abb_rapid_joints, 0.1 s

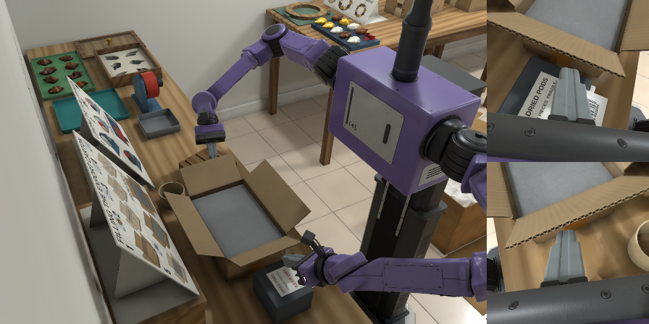R joints 145 94 11 104 127 61 -110, 436 -321 126, 23 79 -57, 96 -28 0, 0. L joints 95 70 56 120 129 26 -78, 440 127 134, 20 -79 -58, -97 -24 0, 0. Torso joints 794. Base. Camera 875 698 1013, -37 -69 -62, -88 47 0
T_ROB_R: MoveAbsJ [144.5,93.7,10.6,104.5,126.9,60.8,-110.4], vmax, fine, tool0;
T_ROB_R: g_MoveTo 0.0;
T_ROB_L: MoveAbsJ [95.4,70.1,56.3,119.7,129.4,26.2,-78.4], vmax, fine, tool0;
T_ROB_L: g_MoveTo 0.0;
Set_torso [794.2];
Set_base [0.0,0.0,0.0];

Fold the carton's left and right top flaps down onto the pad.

T_ROB_R: MoveAbsJ [144.3,94.1,11.0,104.7,126.4,61.0,-110.1], vmax, fine, tool0;
T_ROB_L: MoveAbsJ [94.1,67.4,56.4,118.9,129.9,23.4,-77.1], vmax, fine, tool0;
T_ROB_L: g_MoveTo 1.1;
